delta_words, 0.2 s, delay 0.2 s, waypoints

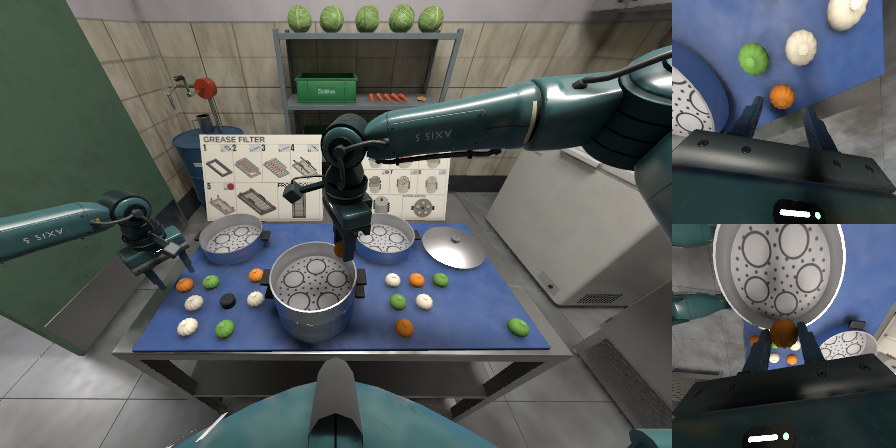R 15 321 312, 0 100 -1, -34 1 94, 37. L -399 458 345, 0 100 0, -64 0 -77, 56. Base. Head 0 40. Camera 524, 0 64 77, 100 0 0

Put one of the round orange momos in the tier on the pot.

R left 12 down 66 cw 1 close 3 L right 1 up 1 cw 1 B500500500
